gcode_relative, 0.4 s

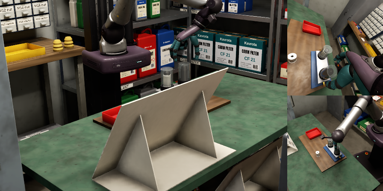R 550 77 172, 0 0 -100, -44 -90 0, 74, tips 15 2 124, 23 91 125, 6 91 125, -10 40 66, -21 39 59. Base. Camera 1927 -962 629, -81 49 -34, 53 85 -3

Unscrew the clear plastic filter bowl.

G91 G1 X-6.4 Y-0.9 Z-26.7 A0.0 B0.0 C-15.6 S58.8
M100 (thumb) 0.1 3.5 0.0
M100 (index) 0.0 -4.9 0.0
M100 (middle) 0.0 -4.7 0.0
